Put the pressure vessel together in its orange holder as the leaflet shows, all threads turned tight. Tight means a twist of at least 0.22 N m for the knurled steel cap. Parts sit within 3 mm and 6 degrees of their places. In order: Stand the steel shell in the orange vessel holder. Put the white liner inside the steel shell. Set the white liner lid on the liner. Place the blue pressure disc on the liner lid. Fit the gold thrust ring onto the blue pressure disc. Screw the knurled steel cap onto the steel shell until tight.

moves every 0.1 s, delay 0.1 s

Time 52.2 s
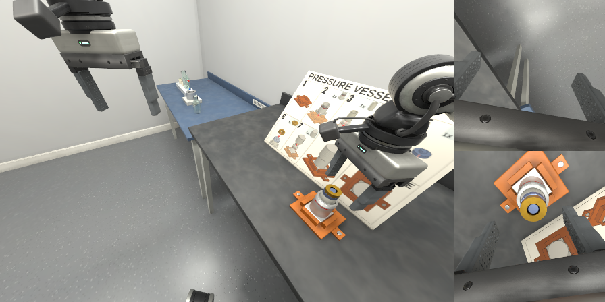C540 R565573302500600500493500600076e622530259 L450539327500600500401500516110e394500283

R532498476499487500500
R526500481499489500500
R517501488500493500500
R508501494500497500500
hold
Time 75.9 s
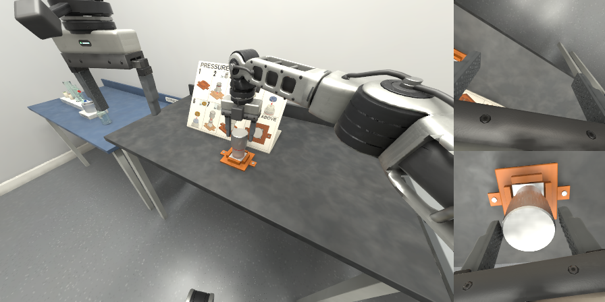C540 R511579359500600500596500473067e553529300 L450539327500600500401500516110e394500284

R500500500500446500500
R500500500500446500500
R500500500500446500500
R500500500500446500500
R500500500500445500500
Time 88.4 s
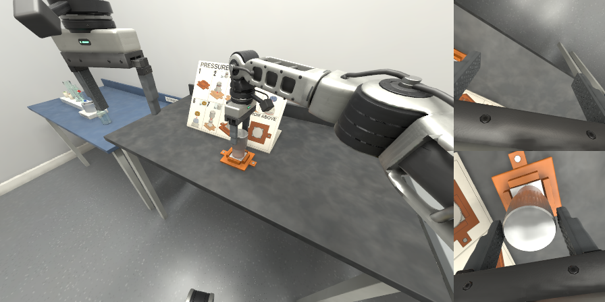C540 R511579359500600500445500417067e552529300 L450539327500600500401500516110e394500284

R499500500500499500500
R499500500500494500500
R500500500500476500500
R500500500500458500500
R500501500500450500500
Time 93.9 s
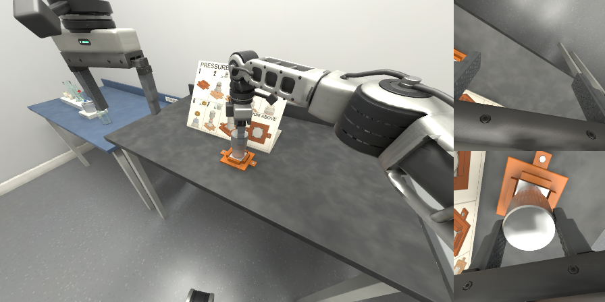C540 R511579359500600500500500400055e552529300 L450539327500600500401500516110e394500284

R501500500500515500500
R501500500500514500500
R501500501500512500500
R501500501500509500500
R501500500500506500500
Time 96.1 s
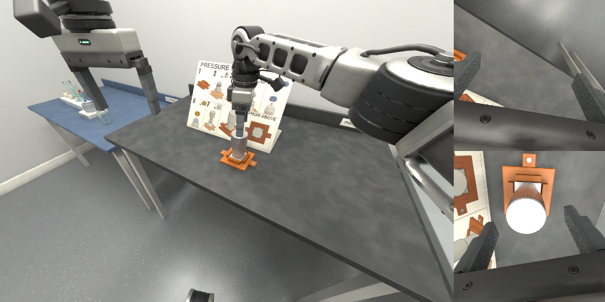C540 R513566356500600500478500403080e557522299 L450539327500600500401500516110e394500284

R516490481499497500500
R509495488499498500500
R504498495
hold
hold
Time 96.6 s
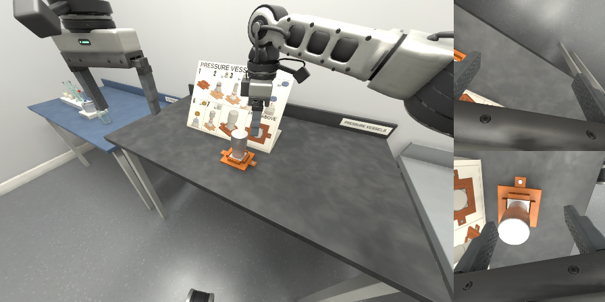C540 R520561347500600500482500402080e570518297 L450539327500600500401500516110e394500284

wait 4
R500501499
hold
R500500500
hold
hold
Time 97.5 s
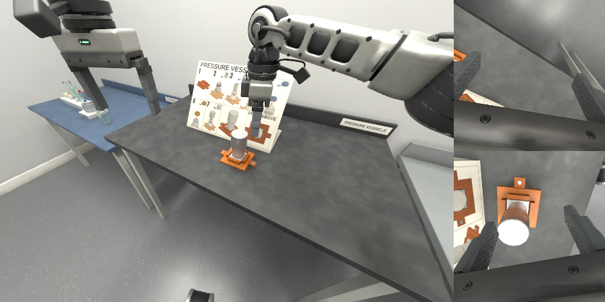C540 R520561347500600500482500402080e570519297 L450539327500600500401500516110e394500284

hold
hold
hold
hold
hold
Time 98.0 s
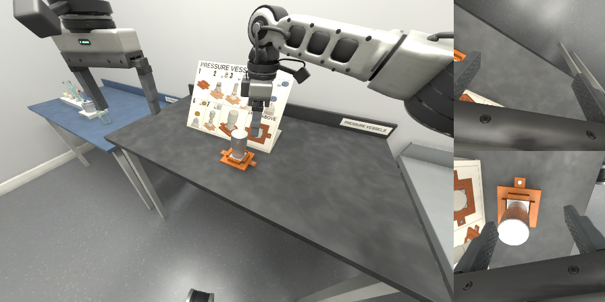C540 R520561347500600500482500402080e570519297 L450539327500600500401500516110e394500284

done
